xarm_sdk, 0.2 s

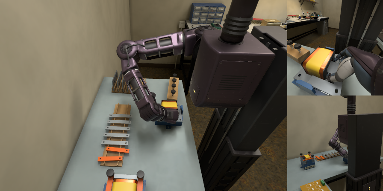R 180 -63 72, 0 -58 -81, -100 1 0, 31, tips 13 10 105, 13 69 105, 6 37 58, -9 34 52, -18 33 47. Base. Camera 279 477 662, 4 -75 -66, -100 -6 1
arm.set_servo_cartesian([179.5, -63.4, 72.2, -179.8, -35.6, -90.7])
arm.set_gripper_position(323)
arm.move_thumb(12.8, 9.8, 104.6)
arm.move_index(12.6, 68.7, 105.4)
arm.move_middle(5.7, 37.4, 58.3)
arm.move_ring(-8.6, 34.1, 51.7)
arm.move_little(-18.1, 33.2, 47.0)
base.move(0.0, 0.0, 0.0)

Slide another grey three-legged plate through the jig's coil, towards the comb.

arm.set_servo_cartesian([179.6, -63.3, 72.2, -179.8, -35.6, -90.7])
arm.set_gripper_position(317)
arm.move_thumb(13.1, 9.6, 104.6)
arm.move_index(12.9, 69.2, 105.4)
arm.move_middle(4.7, 36.2, 62.1)
arm.move_ring(-8.6, 34.5, 54.3)
arm.move_little(-18.0, 33.2, 48.0)
base.move(-0.1, 0.0, 0.0)
